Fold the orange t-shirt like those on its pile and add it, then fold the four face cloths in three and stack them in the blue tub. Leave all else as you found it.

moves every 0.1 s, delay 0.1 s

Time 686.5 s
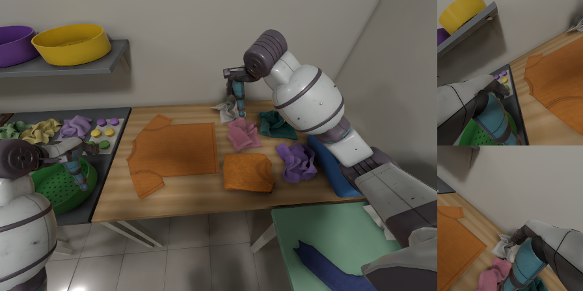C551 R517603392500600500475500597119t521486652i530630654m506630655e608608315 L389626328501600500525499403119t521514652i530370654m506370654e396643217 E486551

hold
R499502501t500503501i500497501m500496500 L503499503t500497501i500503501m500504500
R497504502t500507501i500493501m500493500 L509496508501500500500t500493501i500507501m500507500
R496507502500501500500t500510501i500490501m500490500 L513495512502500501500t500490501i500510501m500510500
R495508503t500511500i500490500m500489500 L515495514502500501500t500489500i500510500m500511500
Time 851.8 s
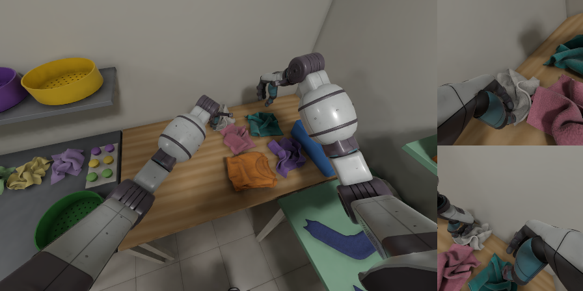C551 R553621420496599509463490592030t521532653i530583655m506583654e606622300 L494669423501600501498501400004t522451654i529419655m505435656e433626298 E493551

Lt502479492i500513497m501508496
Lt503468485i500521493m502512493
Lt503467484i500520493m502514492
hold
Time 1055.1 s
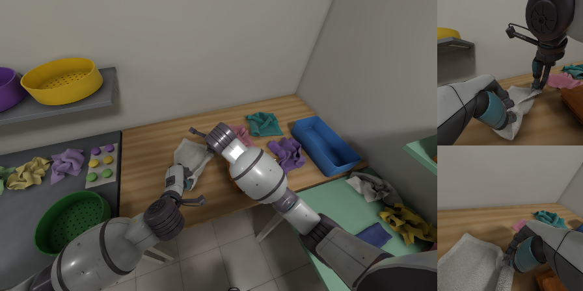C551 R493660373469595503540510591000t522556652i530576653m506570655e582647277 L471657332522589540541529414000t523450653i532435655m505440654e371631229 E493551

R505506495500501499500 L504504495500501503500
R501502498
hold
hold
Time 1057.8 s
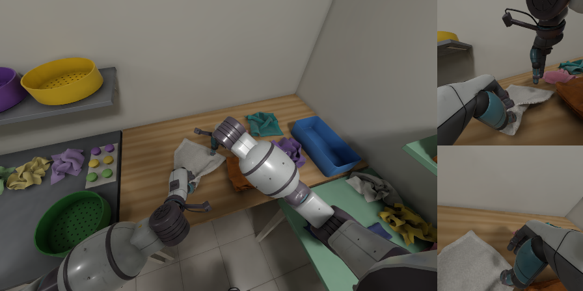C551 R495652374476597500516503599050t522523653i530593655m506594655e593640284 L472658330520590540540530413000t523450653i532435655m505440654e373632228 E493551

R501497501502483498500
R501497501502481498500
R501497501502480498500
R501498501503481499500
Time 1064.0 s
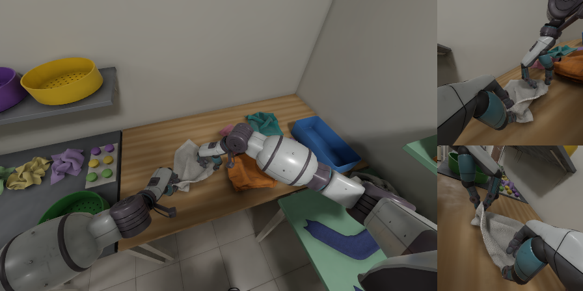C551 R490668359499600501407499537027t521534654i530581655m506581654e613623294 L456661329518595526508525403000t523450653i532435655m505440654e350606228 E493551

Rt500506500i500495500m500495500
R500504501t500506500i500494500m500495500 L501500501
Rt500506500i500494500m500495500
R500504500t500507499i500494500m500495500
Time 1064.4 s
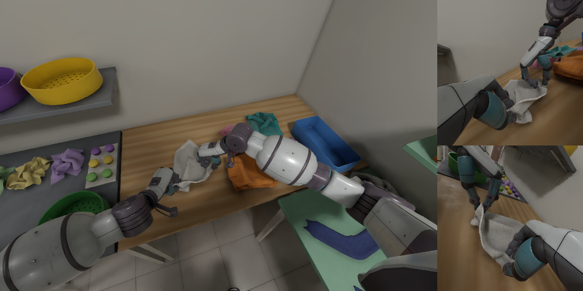C551 R489668359499600500407499537014t521540654i530575655m506575654e612623294 L457661329518595526508525403000t523450653i532435655m505440654e350607229 E493551

Rt500507499i500494500m500495500
Rt500506500i500494500m500495500
R501504500t500505500i500493500m500495500
Rt500505500i500492499m500495500
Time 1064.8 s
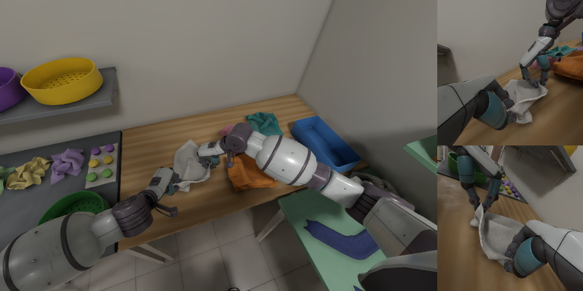C551 R489668359499600500407499537004t521545654i530570656m506570655e612623294 L457661329518595526508525403000t523450653i532435655m505440654e350607229 E493551

Rt500507499i500498499m500494500
Rt500503499m500494500
Rt500506498i500495498m500498499
Rt502518494i500486496m500495497
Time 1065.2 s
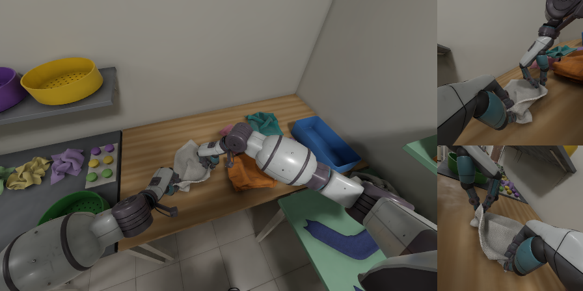C551 R489667359499600501407499537002t521545654i530569655m506567656e612623294 L457661329518595526508525403000t523450653i532435655m505440654e350607229 E493551

Rt503531488i499478492m501491495
Rt505540482i499473488m501488493
hold
hold
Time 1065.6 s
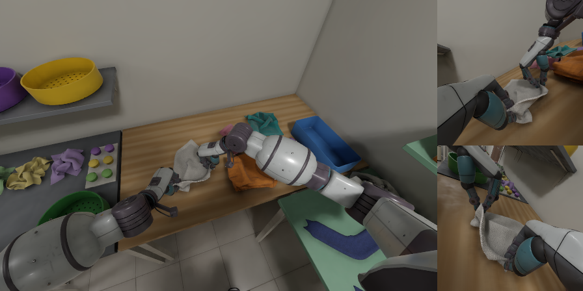C551 R489668359499600500407499537000t521546654i528566655m506566654e612623294 L457661329518595526508525403000t523450653i532435655m505440654e350607229 E493551

R501498501499502500500 L497495502
R500492502499504500500m501489494 L494489504499501501500
R499485503500506501500e501497502 L492485506499501502500
R498481502500507501500e502496501 L492484507498500502500
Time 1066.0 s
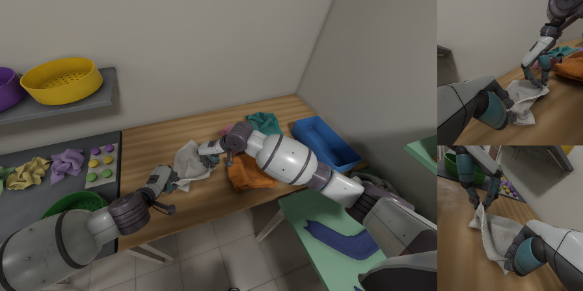C551 R489664359499600500409499541000t520547654i528566655m506566654e612622294 L454657330517595525507524403000t523450653i532435655m505440654e349604229 E493551

R499479502499508502500 L492481508498500502500
R499477503499508502500 L492479510498501503500
R499475504500509503500 L492477513499501503500
R498472506501510503500 L492474516e495488515
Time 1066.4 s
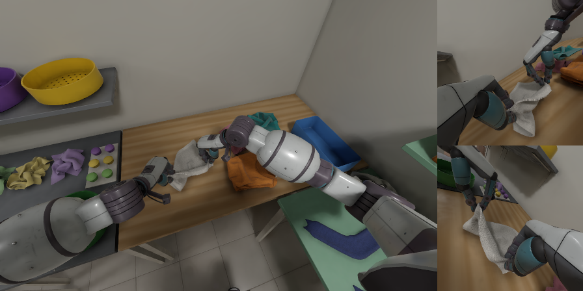C551 R488655361495600499415496552000t520547654i528566655m506567654e612622295 L451649335513597523505522403000t523450653i532435655m505440654e347600234 E493551

R498468508501511504500 L492472518500500502500e495487517
R498465509501511504500 L491469520500500502500
R498462512501512505500 L490466523500500503500
R498462512501512505500 L490466524
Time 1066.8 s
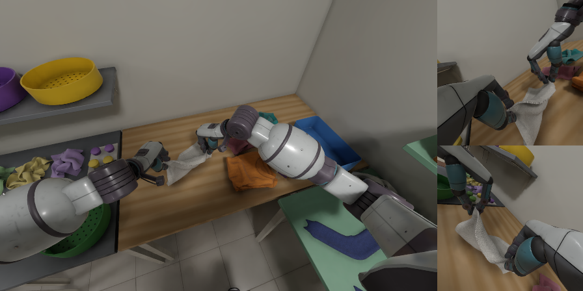C551 R487640364489599502425491565000t520547654i528566655m506567654e611622297 L447636343510597523504522403000t523450653i532435655m505440654e345594241 E493551

R498461513501513505500 L490465525500501502500
R499459513501513505500 L490463525500501503500
R499460512502512504500 L491462523501501502500e499484519
R498460510503512504500 L492462522502501501500e498484516
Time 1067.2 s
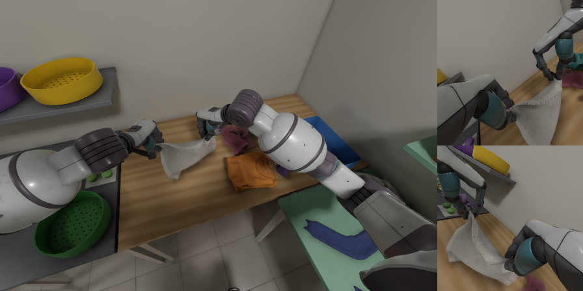C551 R486623370482598506439484578000t520547654i528566655m506567654e606621301 L443621353507597523502522403000t523450653i532435655m505440654e344589249 E493551

R498462509504512503500 L493464520503501501500e498486514
R498464508504511503500t506538483 L494467518503501501500
R498466508504509503500 L494469517502501501500
R499469507503509503500 L495470516502501501500
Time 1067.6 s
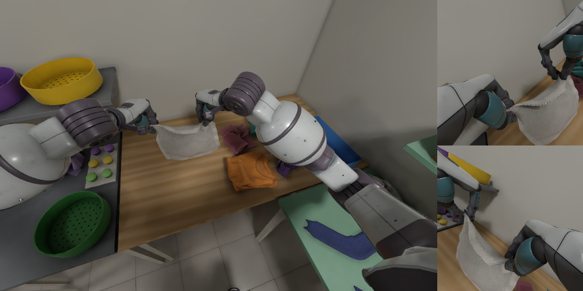C551 R486607374479597514453477585000t519547654i528566655m506567654e601620306 L440606361506596526500526403000t523450653i532435655m505440654e344583255 E493551

R499473506503508503500 L497474513502501501500
R499476505502507502500 L497477511502501500500
R499480504502506501500 L497480510502501500500
R499481503502505501500e493493509 L497482509
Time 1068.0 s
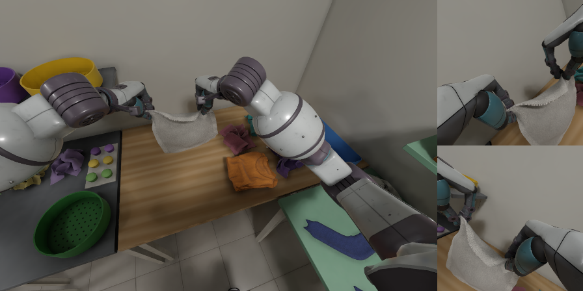C551 R485596376477595519464473589000t519547654i528566655m506567655e596619310 L438596366506596528499528404000t523450653i532435655m505440654e344581259 E493551

R499484503502505501500e495494507 L498485508501500501500
R499485503502504502500 L498486507
R500492501501503501500 L499492504501501500500
L500497501
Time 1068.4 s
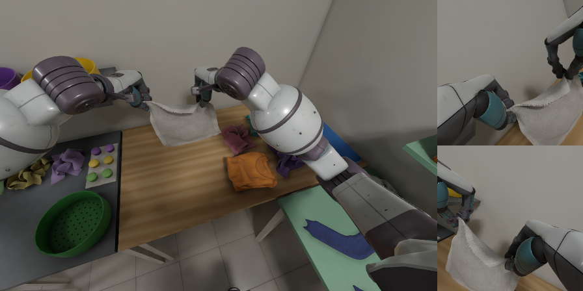C551 R485591378476594523469470591000t519547654i528566655m506567655e594617312 L438591369506595529498529404000t523450653i532435655m505440654e345579261 E493551

hold
hold
hold
hold
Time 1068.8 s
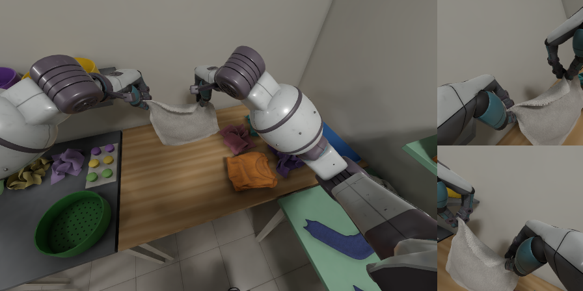C551 R485591378477594523470470591000t519547654i528566655m506567655e594617313 L438591369506595530498530405000t523450653i532435655m505440654e345579261 E493551

hold
hold
hold
hold
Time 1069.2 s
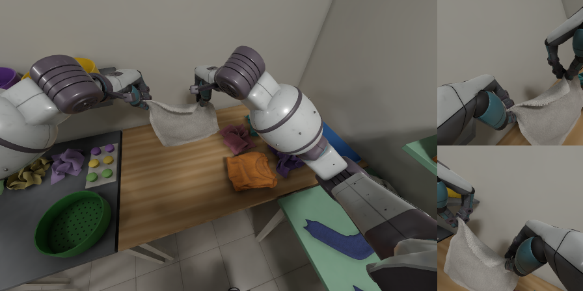C551 R485591378477594523470470591000t519547654i528566655m506567655e594617313 L438591369506595530498530405000t523450653i532435655m505440654e345579261 E493551

hold
hold
hold
hold
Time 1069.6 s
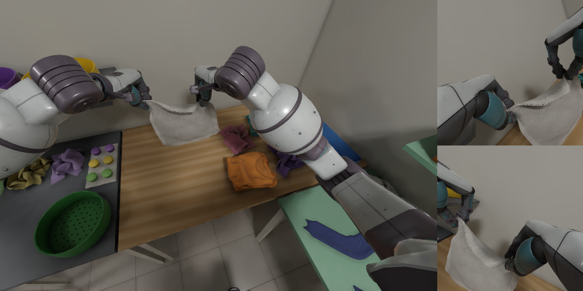C551 R485591378477594523470470591000t519547654i528566655m506567655e594617313 L438591369506595530498530405000t523450653i532435655m505440654e345579261 E493551

hold
hold
hold
hold
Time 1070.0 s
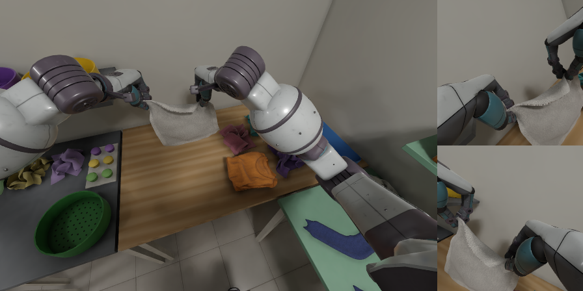C551 R485591378477594523470470591000t519547654i528566655m506567655e594617313 L438591369506595530498530405000t523450653i532435655m505440654e345579261 E493551

hold
hold
hold
hold
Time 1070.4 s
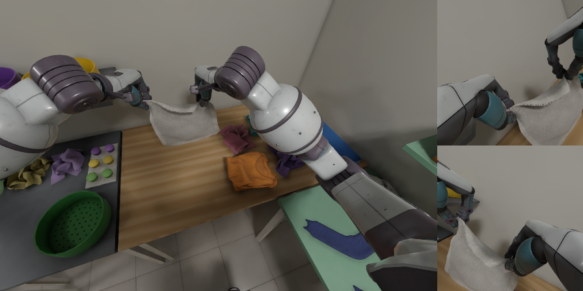C551 R485591378477594523470470591000t519547654i528566655m506567655e594617313 L438591369506595530498530405000t523450653i532435655m505440654e345579261 E493551

hold
hold
hold
hold
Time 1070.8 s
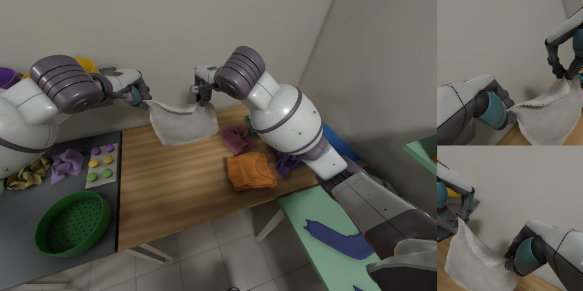C551 R485591378477594523470470591000t519547654i528566655m506567655e594617313 L438591369506595530498530405000t523450653i532435655m505440654e345579261 E493551

hold
hold
hold
hold
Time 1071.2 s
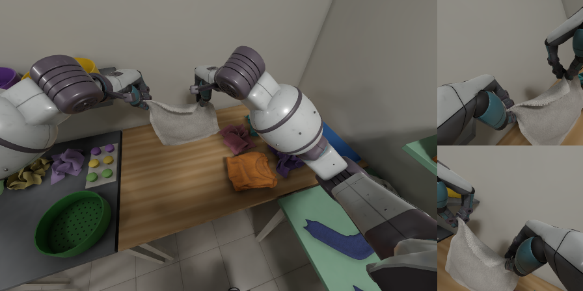C551 R485591378477594523470470591000t519547654i528566655m506567655e594617313 L438591369506595530498530405000t523450653i532435655m505440654e345579261 E493551

hold
hold
hold
hold
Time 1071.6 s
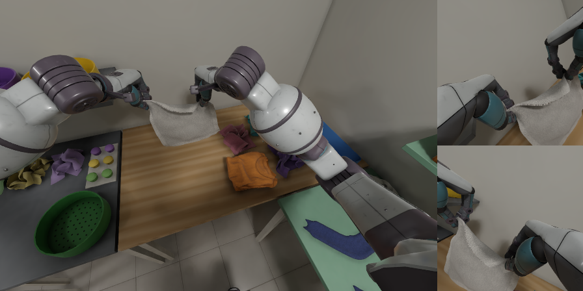C551 R485591378477594523470470591000t519547654i528566655m506567655e594617313 L438591369506595530498530405000t523450653i532435655m505440654e345579261 E493551

hold
hold
hold
hold
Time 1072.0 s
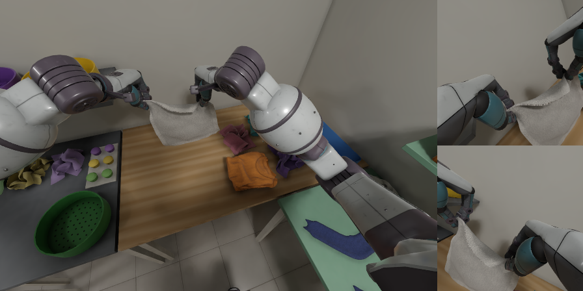C551 R485591378477594523470470591000t519547654i528566655m506567655e594617313 L438591369506595530498530405000t523450653i532435655m505440654e345579261 E493551

hold
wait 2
Le503508501
Le508519501
Le513529502
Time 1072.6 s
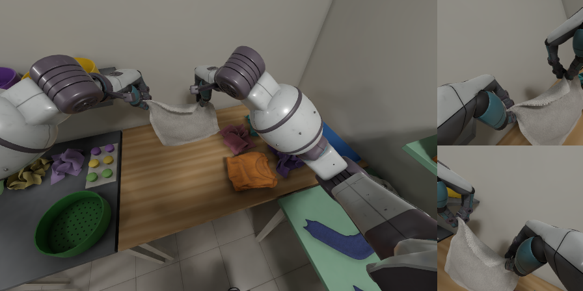C551 R485591377477594523470470591000t519547654i528566655m506567655e594617313 L438591369506595529498530405000t523450653i532435655m505440654e346583261 E493551

Le516531502
L501501500e518533502
Le520532503
Le522533503
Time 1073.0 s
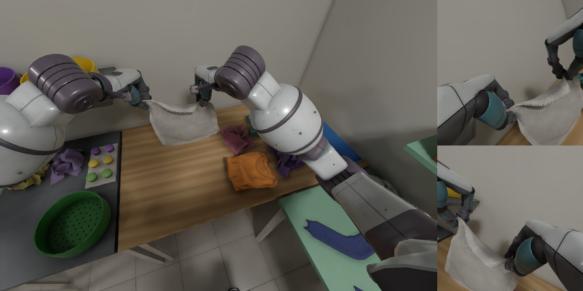C551 R485590377477594523470470591000t519547654i528566655m506567655e594617313 L438590369506595530498530405000t523450653i532435655m505440654e353596262 E493551

Le524534503
Le526533504
Le528533504
Le530532505
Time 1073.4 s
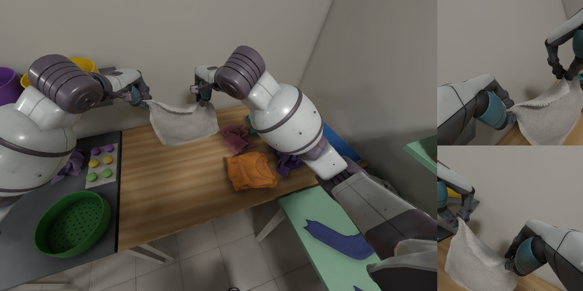C551 R485591377477594523470470591000t519547654i528566655m506567655e594617313 L438590369506595530498530405000t523450653i532435655m505440654e364610263 E493551

L501500500e532531505
Le535530506
Le537529506
Le538528507
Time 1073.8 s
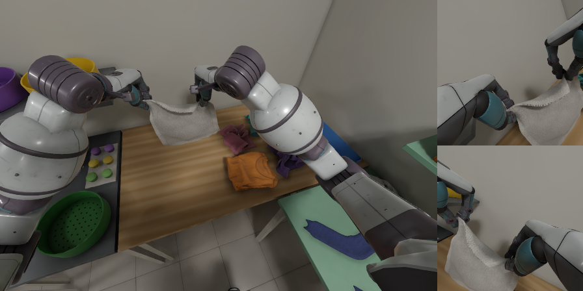C551 R485590377477594523470470591000t519547654i528566655m506567655e594617313 L438590369506595530498530405000t523450653i532435655m505440654e378624265 E493551

Le537524507
Le525515505
hold
L500501499
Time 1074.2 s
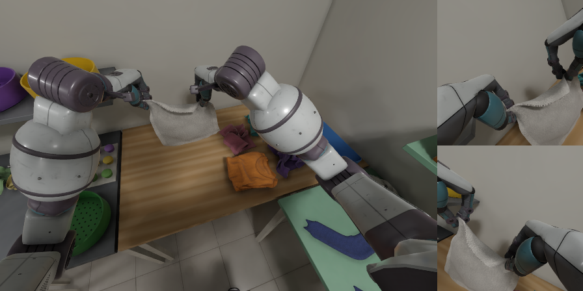C551 R485590377477594523470470591000t519547654i528566655m506567655e593617313 L438590369506595530498530405000t523450653i532435655m505440654e388631266 E493551

hold
hold
hold
R500500501e497503498
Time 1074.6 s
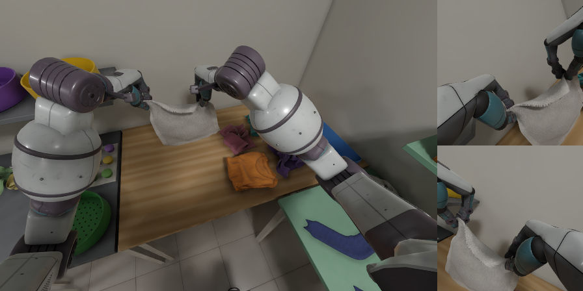C551 R485590377477594523470470591000t519547654i528566655m506567655e594617313 L438591369506595530498530405000t523450653i532435655m505440654e388631266 E493551

Re487512494
Re478520490
Re473524488
Re471523488
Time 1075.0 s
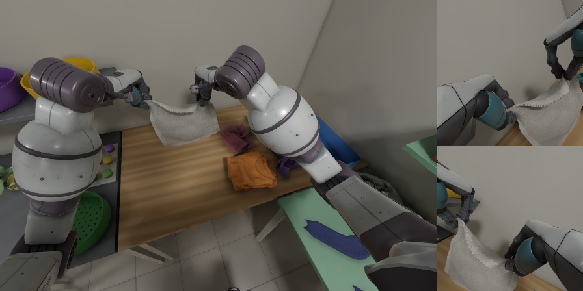C551 R485591378476594523469471591000t519547654i528566655m506567655e586624309 L438591369506595530498530405000t523450653i532435655m505440654e388631266 E493551

Re469522487
Re476516490
hold
hold
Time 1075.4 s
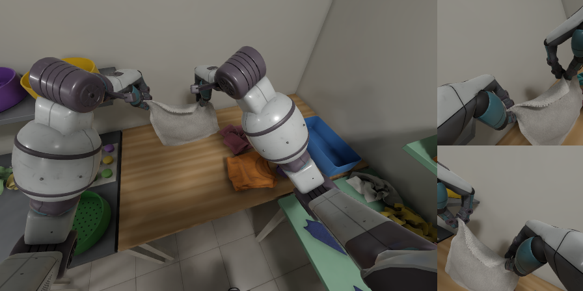C551 R485590378476594523469470591000t519547654i528566655m506567655e577630305 L438591369506595530498530405000t523450653i532435655m505440654e388631266 E493551

hold
hold
hold
hold
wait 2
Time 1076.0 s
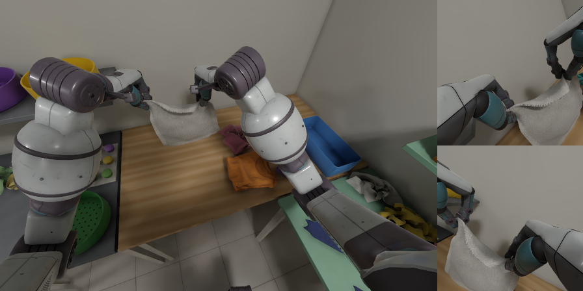C551 R485591378477594523470470591000t519547654i528566655m506567655e577630305 L438591369506595530498530405000t523450653i532435655m505440654e388631266 E493551

B500501497
B500503490
B501506480
B502510469
B502513458
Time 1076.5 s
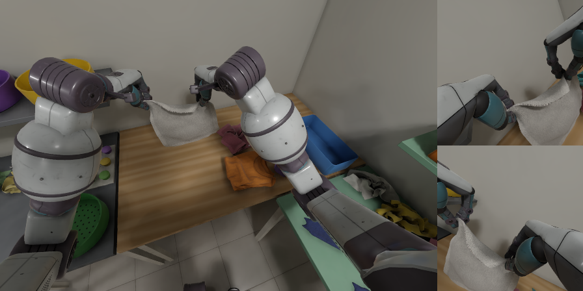C551 R485590378477594523470470591000t519547654i528566655m506567655e577630304 L438590369506595530498530405000t523450653i532435655m505440654e388631268 E493551

B503516449
B503519441
B504521433
B504523427
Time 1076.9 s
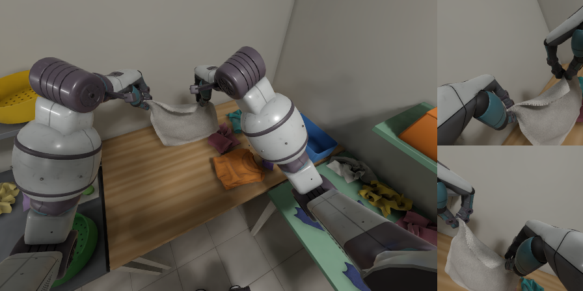C551 R485591378476594523470470591000t519547654i528566655m506567655e578630303 L438591369506595530498530405000t523450653i532435655m505440654e388631269 E493551

B505524423
B505525420
B506525419
B506525419
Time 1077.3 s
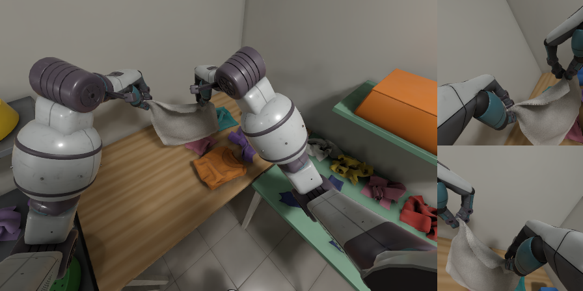C551 R485591378476594523470470591000t519547654i528566655m506567655e578630303 L438591369506595530498530405000t523450653i532435655m505440654e389631270 E493551

B505524420
B504524423
B504522428
B504520434
